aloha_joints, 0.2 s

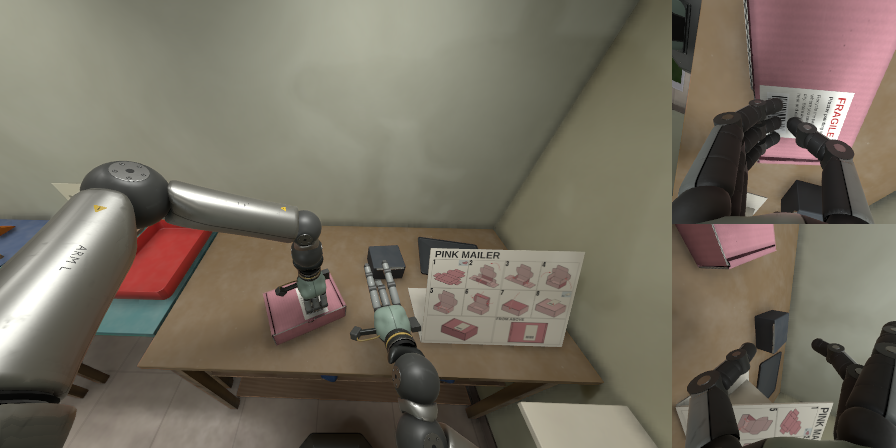R joints -8 28 -57 137 65 -41 -23, 461 -117 180, 91 8 -41, 40 16 90, 65, tips 0 -42 145, 23 103 129, 0 40 147, -23 102 129. L joints 98 16 -121 98 -61 4 13, 495 70 97, 0 0 -100, 93 38 0, 5, tips 0 13 145, 23 -11 147, 0 -11 146, -23 -11 147. Torso joints 797. Base. Head 0 41. Camera 138 0 731, 75 0 -66, 0 -100 0
[1.709, 0.275, -2.105, 1.711, -1.065, 0.064, 0.232, 0.04, 0.000, 0.013, 0.145, 0.023, -0.011, 0.147, 0.000, -0.011, 0.146, -0.023, -0.011, 0.147, -0.133, 0.481, -0.988, 2.391, 1.135, -0.719, -0.393, 0.51, 0.000, -0.042, 0.145, 0.023, 0.103, 0.129, 0.000, 0.040, 0.147, -0.023, 0.102, 0.129, 0.797, 0.000, 0.000, 0.000, 0.000, 0.722]

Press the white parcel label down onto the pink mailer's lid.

[1.693, 0.270, -2.112, 1.712, -1.055, 0.050, 0.237, 0.05, 0.000, 0.013, 0.145, 0.023, -0.010, 0.147, 0.000, -0.011, 0.147, -0.023, -0.010, 0.147, -0.132, 0.480, -0.987, 2.389, 1.133, -0.721, -0.392, 0.52, 0.000, -0.043, 0.145, 0.023, 0.103, 0.129, 0.000, 0.041, 0.147, -0.023, 0.102, 0.129, 0.797, 0.000, 0.000, 0.000, 0.000, 0.724]
